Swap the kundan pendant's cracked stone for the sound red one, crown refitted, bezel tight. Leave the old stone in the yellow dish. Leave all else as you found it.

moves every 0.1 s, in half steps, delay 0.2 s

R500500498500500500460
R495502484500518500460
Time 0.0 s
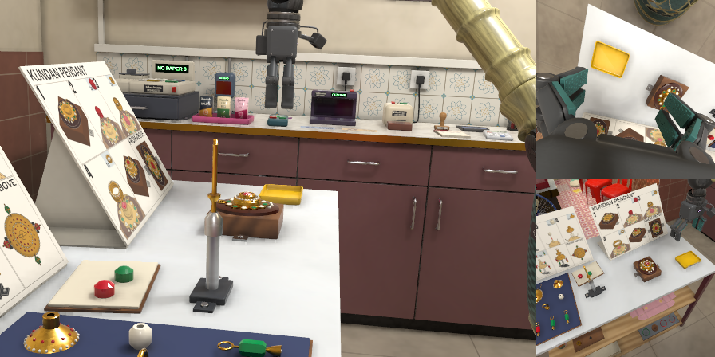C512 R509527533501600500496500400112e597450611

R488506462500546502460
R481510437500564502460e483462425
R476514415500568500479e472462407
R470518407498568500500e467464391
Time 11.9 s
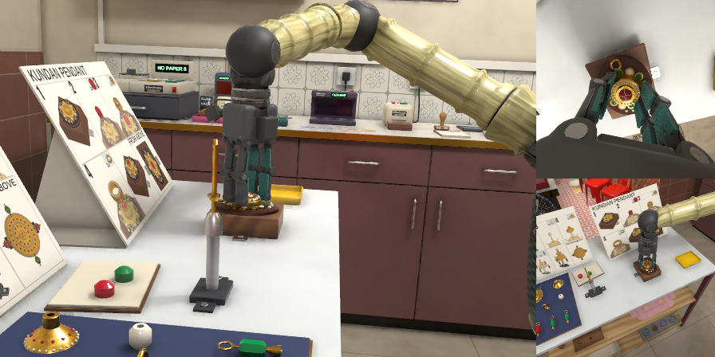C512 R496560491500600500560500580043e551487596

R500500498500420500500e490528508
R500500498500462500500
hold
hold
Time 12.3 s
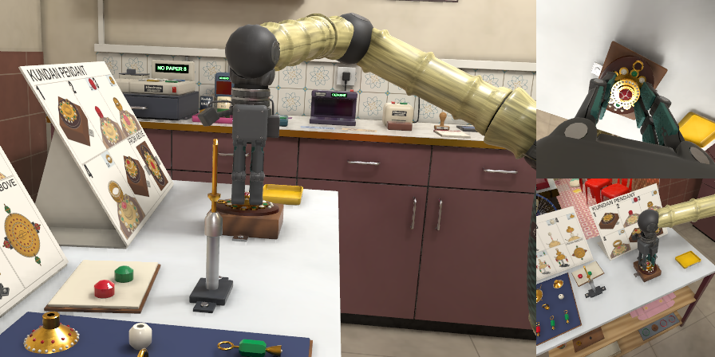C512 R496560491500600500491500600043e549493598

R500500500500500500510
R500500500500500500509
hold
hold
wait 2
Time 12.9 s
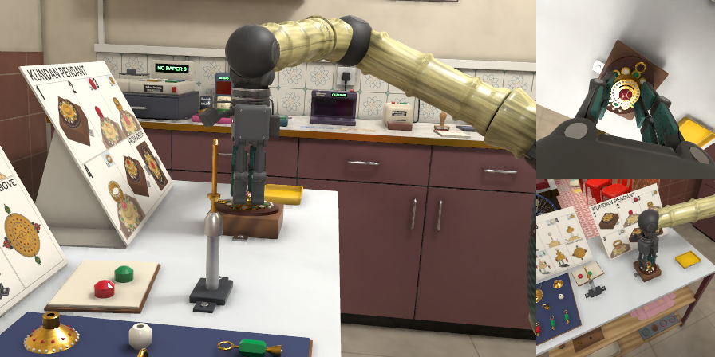C512 R496560491500600500487500599043e549494598

R502500498500508500500
R502500498500544500500
R500500500500584500500e510474494
R500498500500600500500
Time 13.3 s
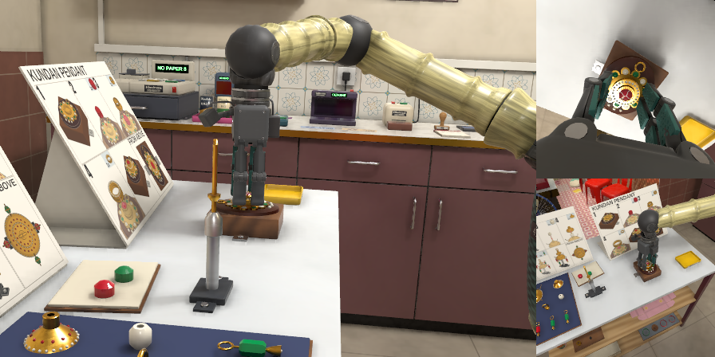C512 R496560491500600500494500600052e549494598

R500500500498604500500e514468491
R500498498500606500500
R502498500500604500500e513464485
R500498498500602500500
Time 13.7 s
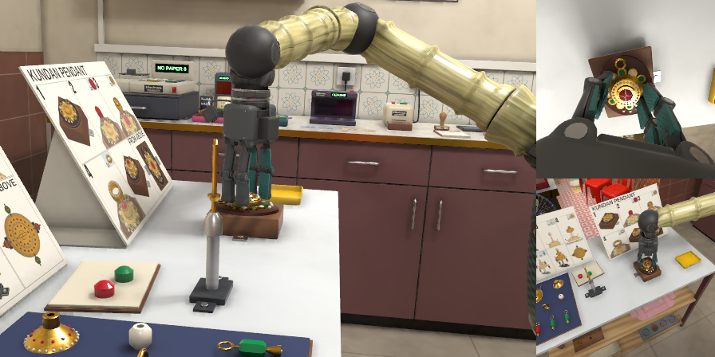C512 R496560491500600500565500576052e551487596

R500500500500604500500e515462485
R500498500500604500500
R502498500498604500500e517460481
R500498498500602500500
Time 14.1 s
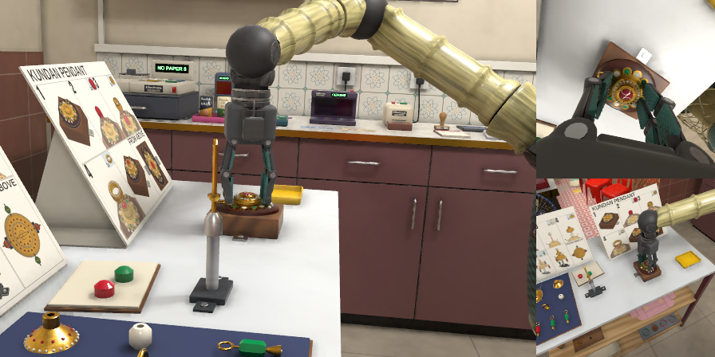C512 R496560491500600500600500506052e555478593

R500500500500604500500e519458473
R500498498500606500500
R502498500498604500500e523456469
R500498500498602500500
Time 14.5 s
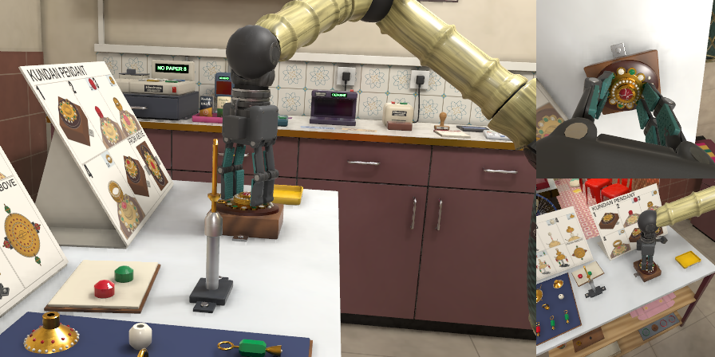C512 R496560491500600500574500432052e559469588

R500500500500604500500e524454461
R500498498500604500500
R502498498500604500500e526454453
R502498500500604500500
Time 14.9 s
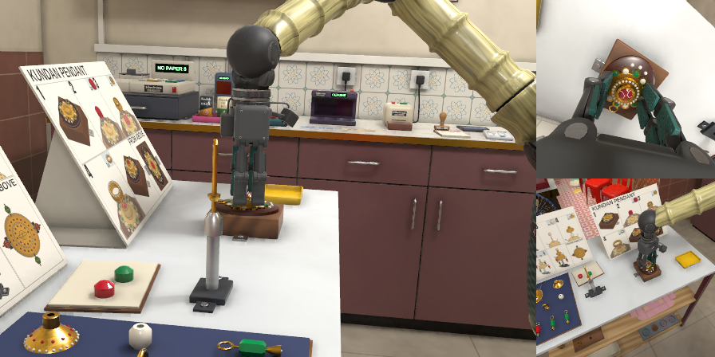C512 R496560491500600500502500400052e564459580

R500500500498604500500
R500498500498604500500e529458441
R500498500500602500500
R500500500500602500500e531462431
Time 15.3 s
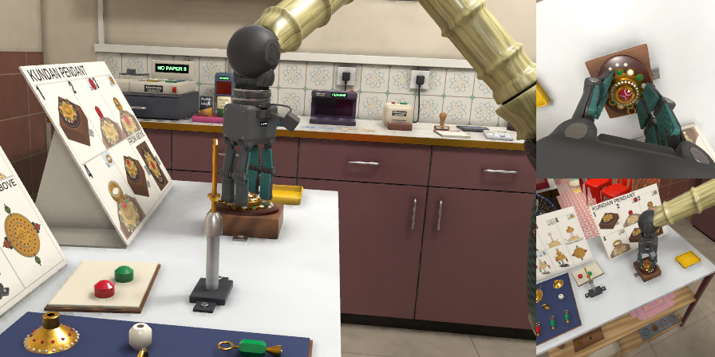C512 R496560491500600500430500429052e571448568

R502500498500596500500
R500498500500560500500
R500498500500520500500
hold
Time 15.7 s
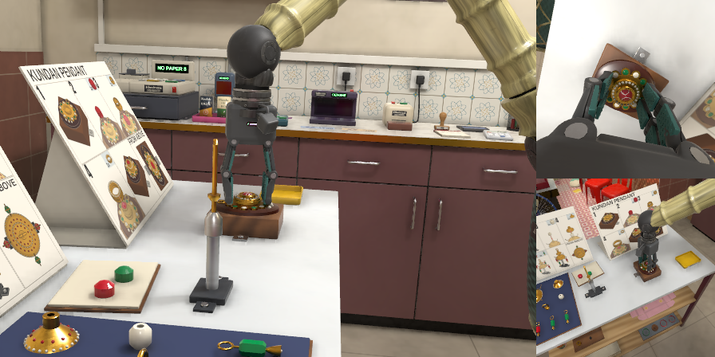C512 R496560491500600500400500494052e577439553

R500500500500498500484
hold
hold
hold
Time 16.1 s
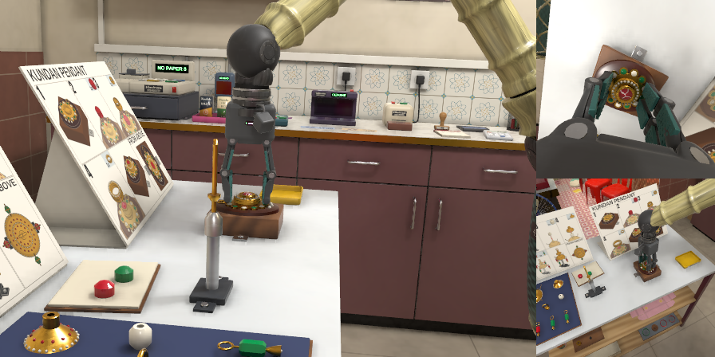C512 R496560491500600500400500497045e578439551

R500500500500492500500
R500500500500456500500e484518539
R500500500500416500490
R500500500500398500500e465540576
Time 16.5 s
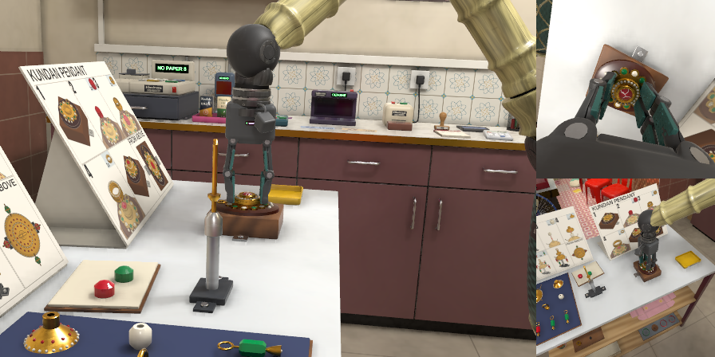C512 R496560491500600500400500495043e578439551

R500500500500396500500
R500500498500396498500e465548570
R500500498500394498500
R500500498500396500500e467550560
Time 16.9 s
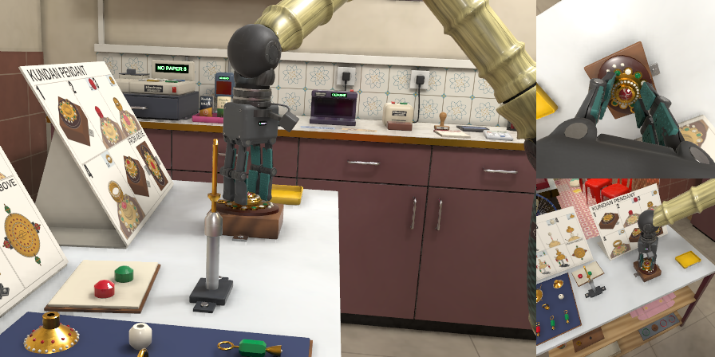C512 R496560491499600501435500424043e572446565

R500500498500396500500
R500500498500396498500e470552547
R500500498500396500500
R500500498500396500500e476550539
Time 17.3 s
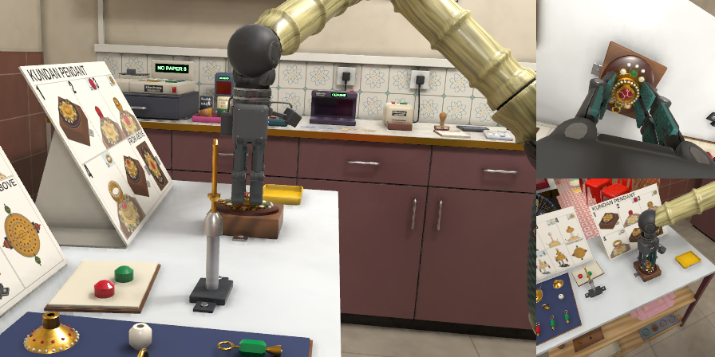C512 R496560491500600500510500400043e565457578

R500500498500396500500
R500500498500396500500e477548531
R500500498500398500500
R500500498500396500500e479546527
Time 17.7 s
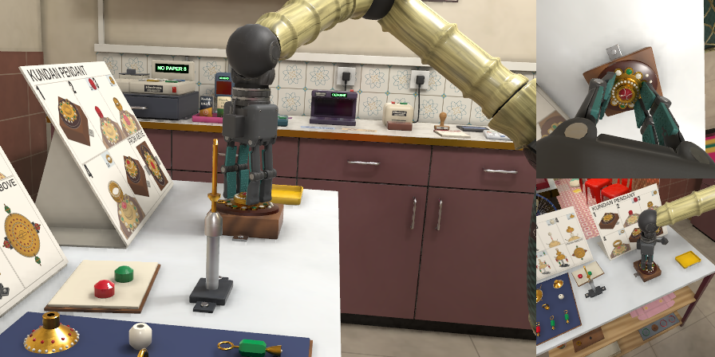C512 R496560491500600500579500438043e560468587

R500500498500396500500
R500500498500398500500e483542521
R500500498500396502500
R500502498498396500500e485542519
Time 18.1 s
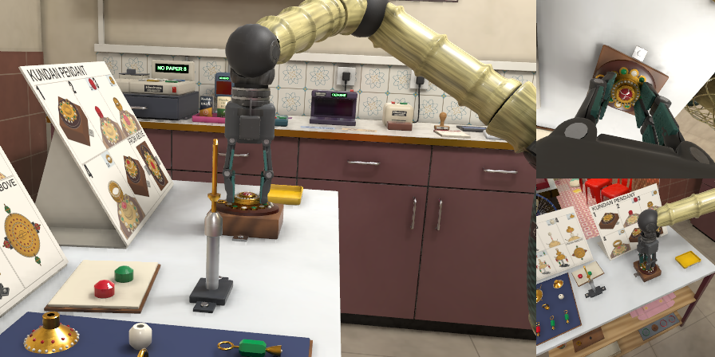C512 R496560491500600501599500513043e555477592

R500502498500396500500e483544519
R500502498500396500500
R500502498500396500500e487538513
R500502498500394500500
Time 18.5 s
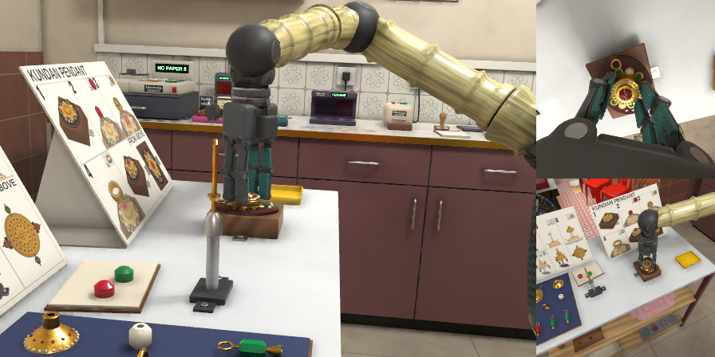C512 R496560491500600501560500580043e551486596

R500502498500402500500e488534511
R500502498500442500500
R500502498500480500500
hold
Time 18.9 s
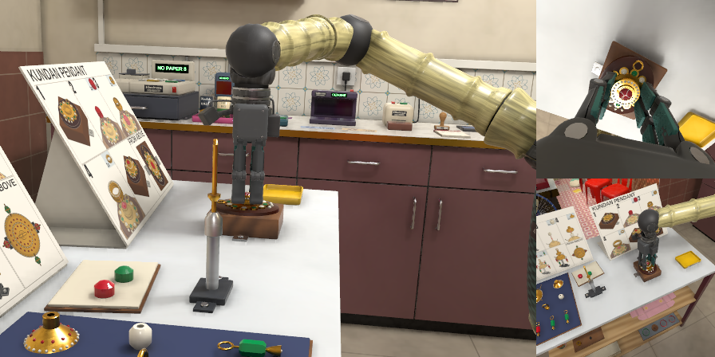C512 R496560491500600500490500600043e549494598

hold
R500502500500500500510
R500502500500500500509
hold
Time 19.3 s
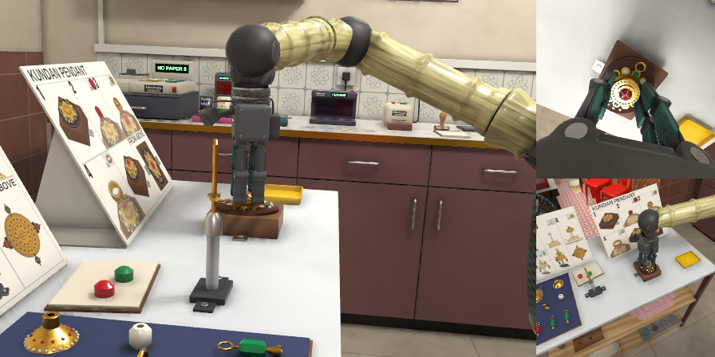C512 R496560491500600500487500599043e549494599

hold
R502498498500524500500
R500498498500568500500e508480496
R500498498500596500500
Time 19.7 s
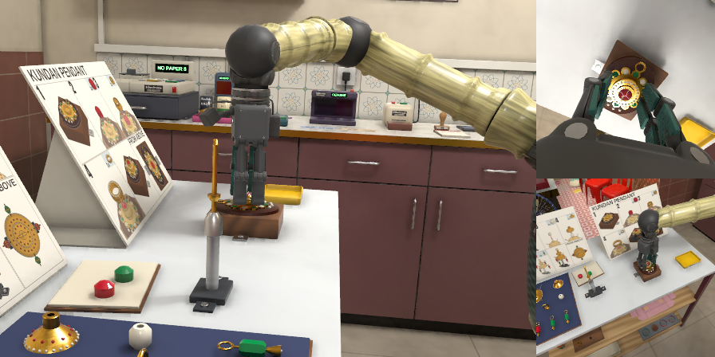C512 R496560491500600500489500599052e549495599

R500500500500602500500e512468491
R502500500500604500500
R500500500498604500500e514466489
R500498500498604500500
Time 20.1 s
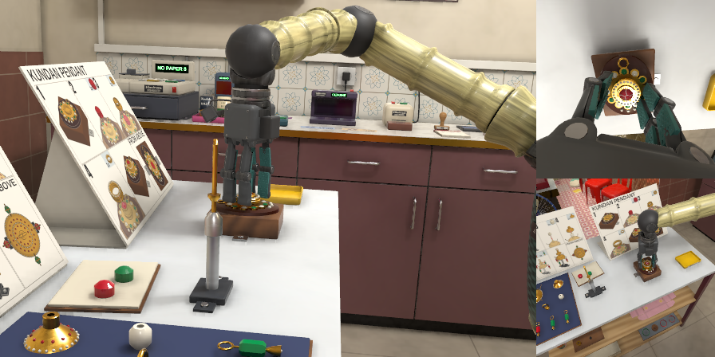C512 R496560491500600500557500582052e551489597

R500498500500604500500e515462485
R502498498500604500500
R500498498500604500500e517460481
R500498500500604498500
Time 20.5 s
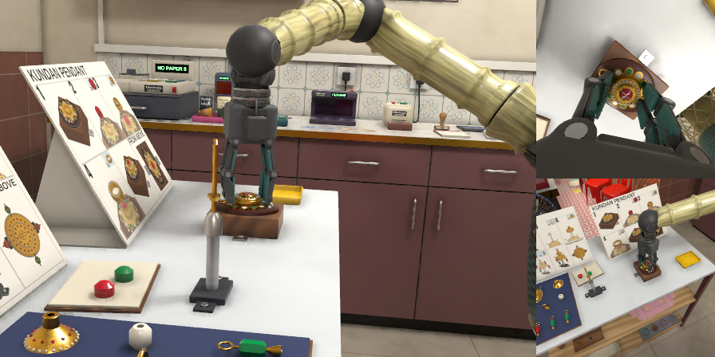C512 R496560491500600500599500516052e554480594

R500500500500604498500e519458477
R500498500500604500500
R502498500500604500500e521456473
R502498498500604500500
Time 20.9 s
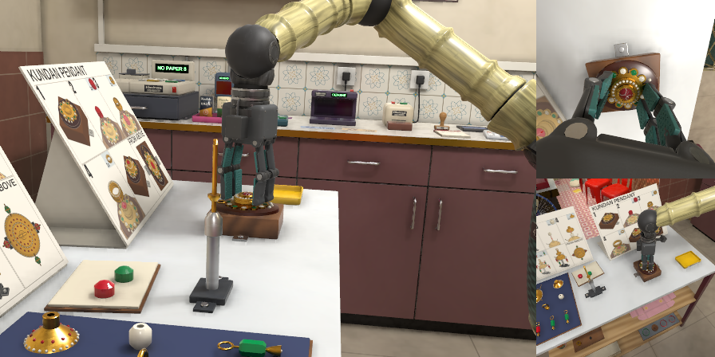C512 R496560491500600500580500440052e558471589

R500500500500604500500e524454465
R500498498500602500500
R500498500500604500500e526454459
R500498500500604500500
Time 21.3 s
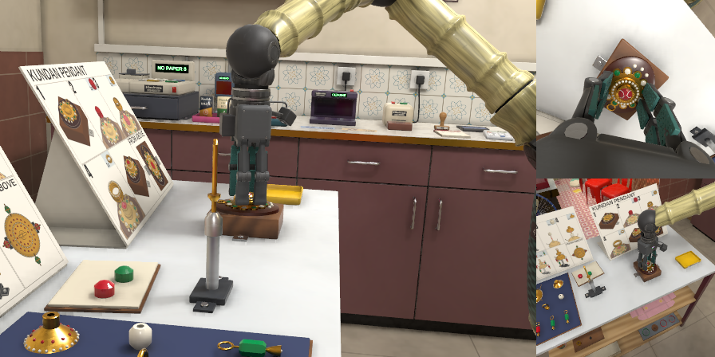C512 R496560491500600500512500401052e563461582

R502500500500604500500e530454449
R502498498500602500500
R500498500498602500500e531456441
R500500500500604500500e531458437
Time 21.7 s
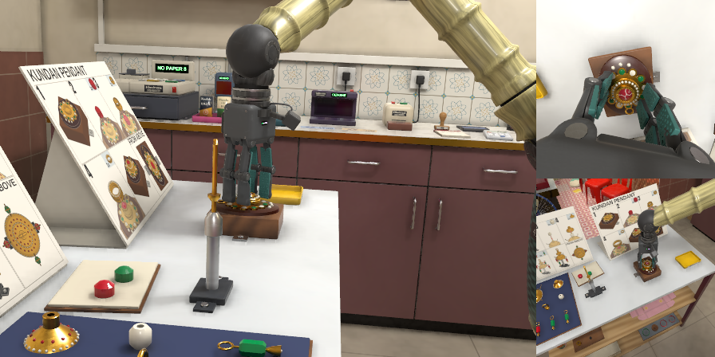C512 R496560491500600500437500422052e569450571

R500500500500604500500
R500500498500580500500e528472443
R500498498500536502500
R500500502
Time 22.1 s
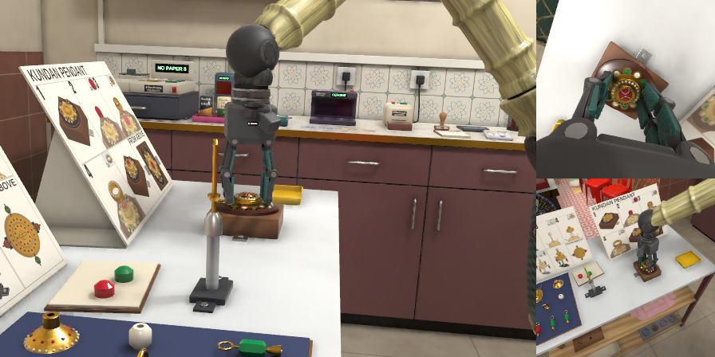C512 R496560491500600500401500489052e576441556

R500500502500500500500
R500498500500500500484
hold
R500500500
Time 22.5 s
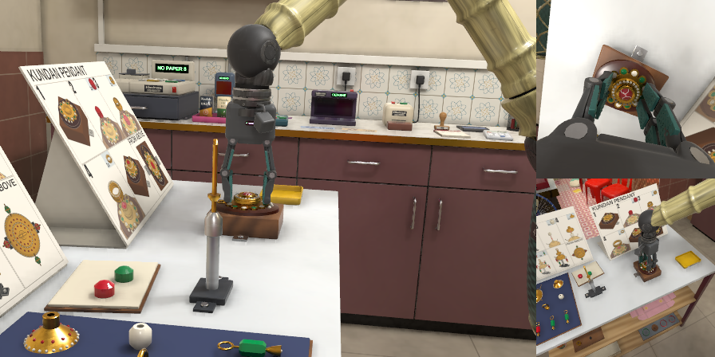C512 R496560491500600500400500498052e578439553

hold
R500500500500476500500
R500500500500432500500e476524551
R500500500500404500490e467538570
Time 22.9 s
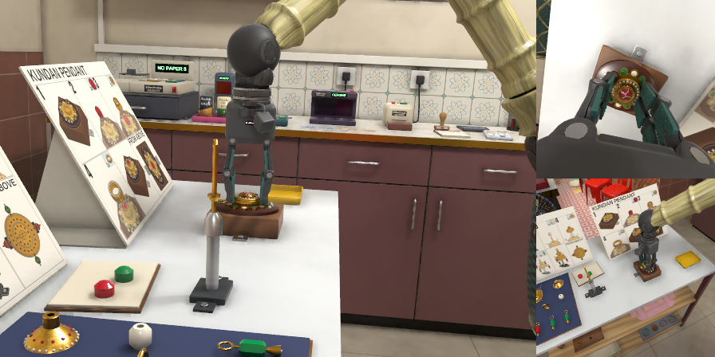C512 R496560491500600500400500498043e578439553

R500500498500398500500e465544572
R500498498500398500500
R500498498500396500500e465548564
R500498498500396500500
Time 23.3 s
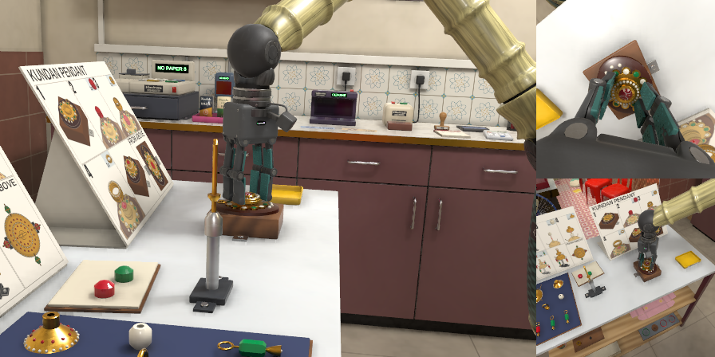C512 R496560491500600500428500431043e572446565

R500498498500394500500e468552553
R500498498500396500500
R500498498500396500500e472552543
R500498498502394500500
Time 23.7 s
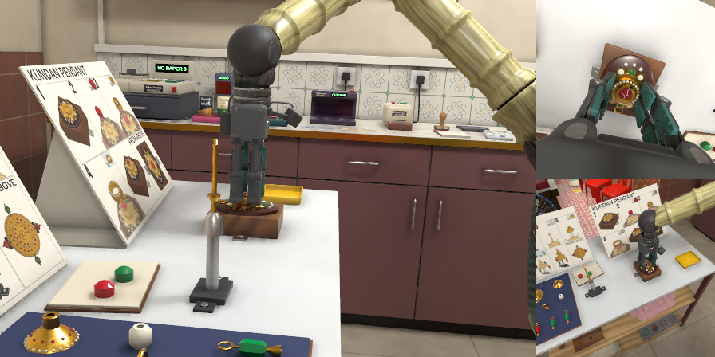C512 R496560491500600500499500400043e565456578

R500498498500394500500e474550535
R500498498500396500500e475550535
R500498498500396500500
R500498498500396502500e481546527
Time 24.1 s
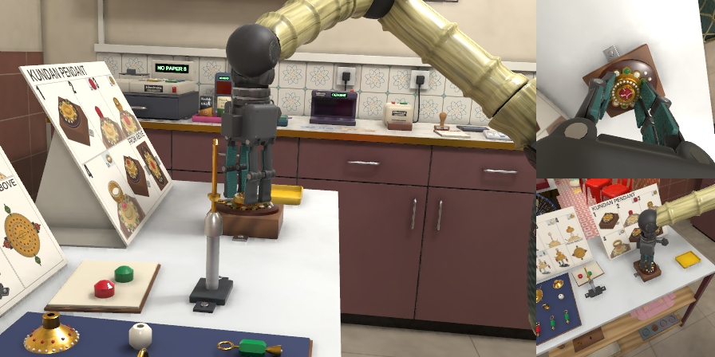C512 R496560491500600500572500430043e560467587

R500498498500398502500
R500498498500396500500e483542521
R500498498500396502500
R500498498500396502500e485540519
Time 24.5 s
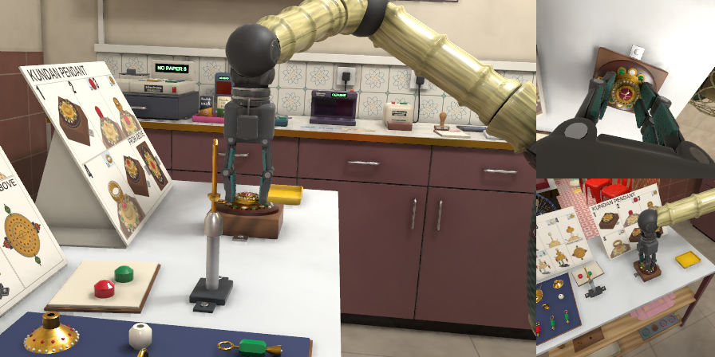C512 R496560491500600500600500503043e555477592

R500498498500396500500
R500498498498396500500e487538517
R500498498500396500500e487540515
R500498498500396500500
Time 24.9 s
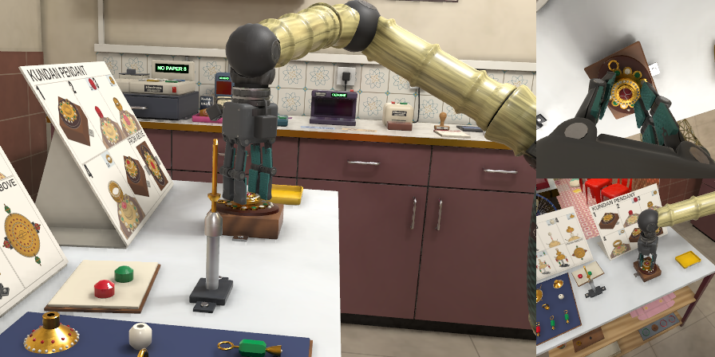C512 R496560491500600501567500574043e552485596

R500498498500396500500e488534511
R500498498500420500500
R500502500500464500500
hold
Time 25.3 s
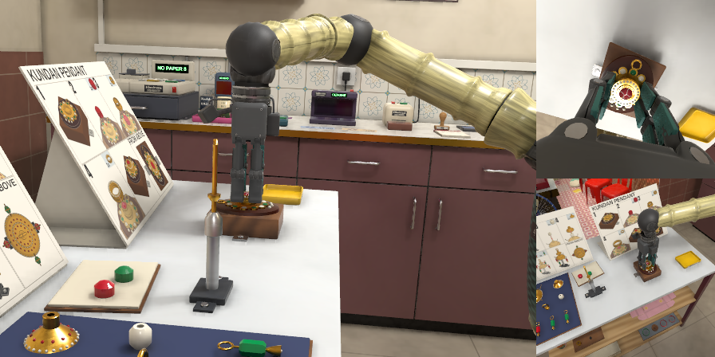C512 R496559491500600500503500600043e549493598

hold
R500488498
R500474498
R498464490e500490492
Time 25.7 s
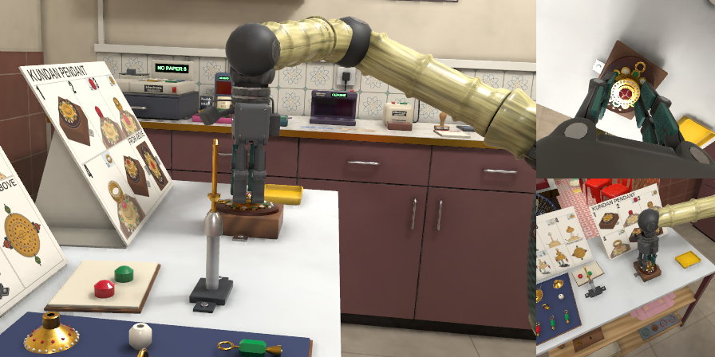C512 R496559491500600500487500599043e549495599

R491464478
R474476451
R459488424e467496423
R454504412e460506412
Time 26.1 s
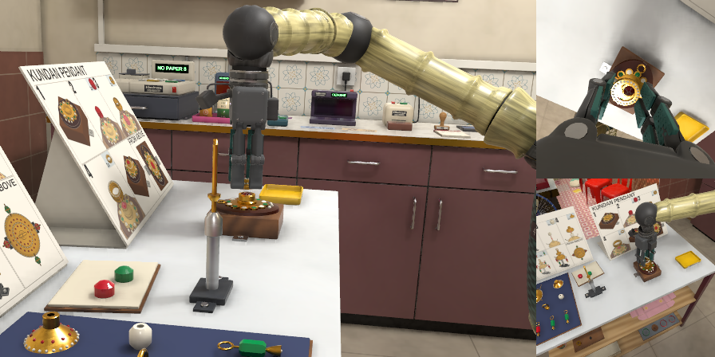C512 R495553489500600500487500599044e548492596

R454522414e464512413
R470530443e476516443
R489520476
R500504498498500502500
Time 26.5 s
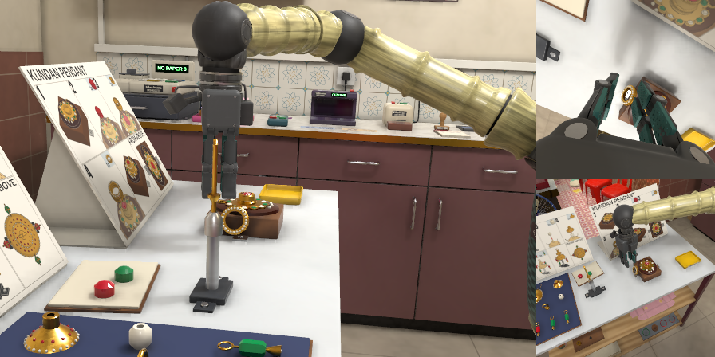C512 R484554470501600501487499599034e540493577

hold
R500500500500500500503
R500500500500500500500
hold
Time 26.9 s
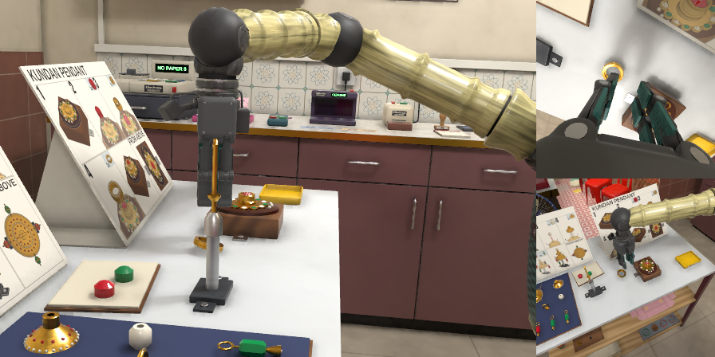C512 R484556469500600500487500599034e539494575

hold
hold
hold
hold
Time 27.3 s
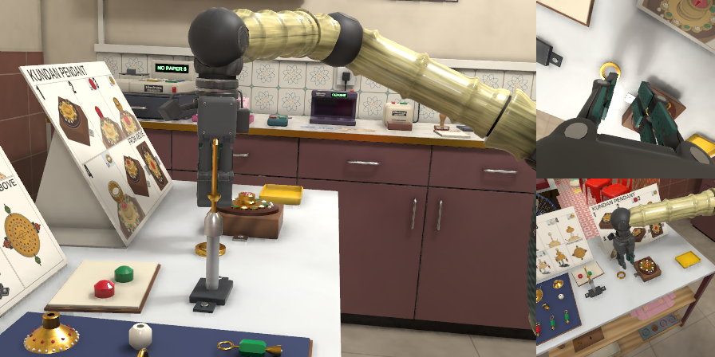C512 R484556469500600500487500599037e539494575

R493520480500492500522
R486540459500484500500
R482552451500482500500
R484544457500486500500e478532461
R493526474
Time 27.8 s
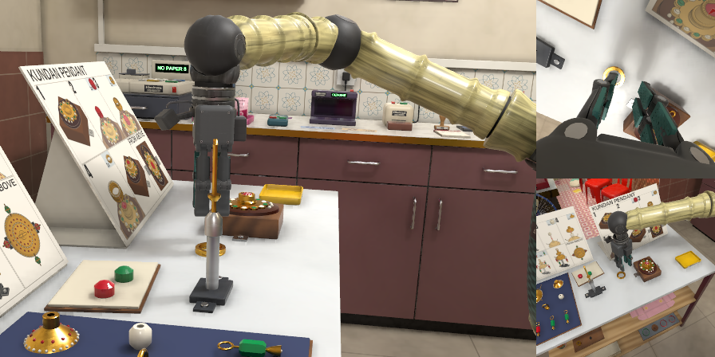C512 R482560464500600500481500598037e537496571

hold
hold
R500498500
hold
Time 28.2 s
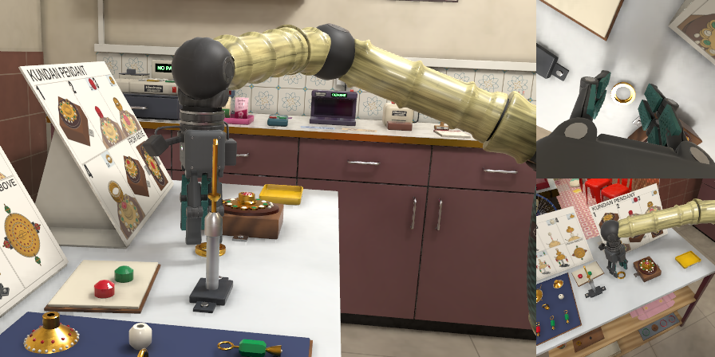C512 R480566458501600500475500597059e534501565

hold
hold
R500514500
R500528500
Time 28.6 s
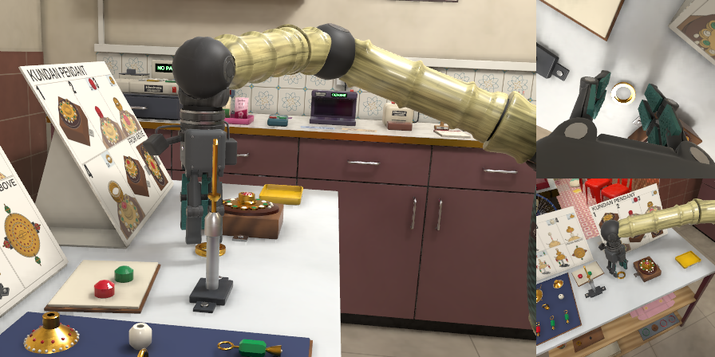C512 R480566458500600500475500597059e534501565

R500530500
R502520500
R502510500
hold
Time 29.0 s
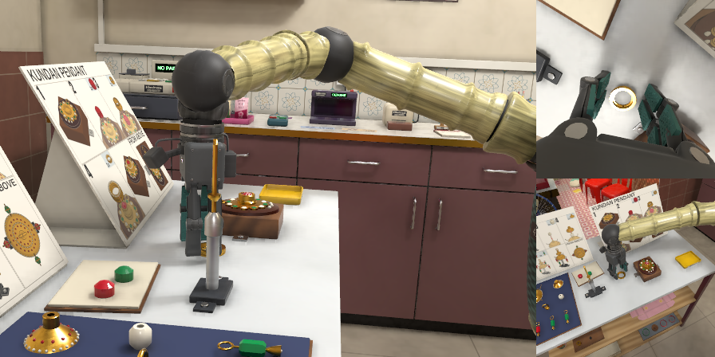C512 R480571458501600500475500597059e533502565

hold
R500498500500500500478
hold
hold
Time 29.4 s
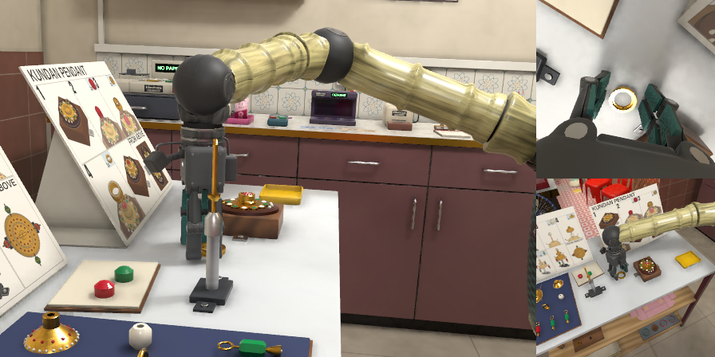C512 R480572459500600500475500597059e533503565

hold
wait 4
R504476498496500510500e507488512
R508456498495502518500e517470523
R516454499493504526500e523458531
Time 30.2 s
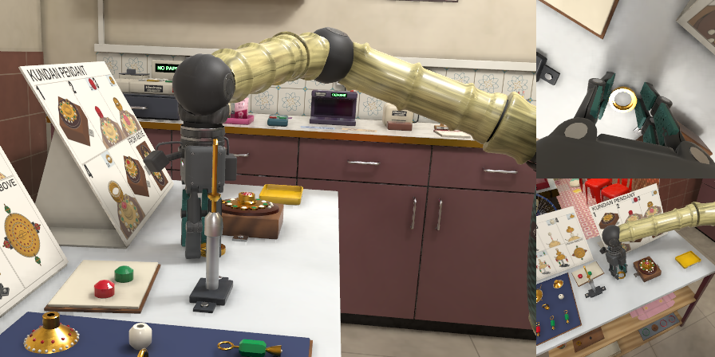C512 R480572459500600500475500597045e533503565

R520466497491504532500e526458535
R524476495491504534500e526460535
R528478495491504534500e525462529
R534480493491504534500e525462523
